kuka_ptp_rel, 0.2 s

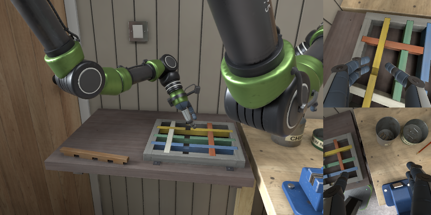R joints 6 29 82 48 -112 71, 664 -186 212, 29 14 -95, 41 -91 -1, 126, tips 0 -75 146, 12 74 147, -12 74 147. L joints 0 19 73 39 -99 35, 627 119 67, 43 -24 -87, -71 -68 -16, 34, tips 0 26 145, 12 -24 147, -12 -24 146. Torso joints 762. Base. Camera -79 -365 464, 69 63 -37, 67 -74 -1

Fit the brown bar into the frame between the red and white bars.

R: PTP_REL {A1 0.01, A2 0.06, A3 -0.15, A4 -0.02, A5 0.04, A6 -0.06}
L: PTP_REL {A1 1.44, A2 -6.16, A3 6.77, A4 3.44, A5 5.89, A6 1.31}
L: GRIP(34.2)
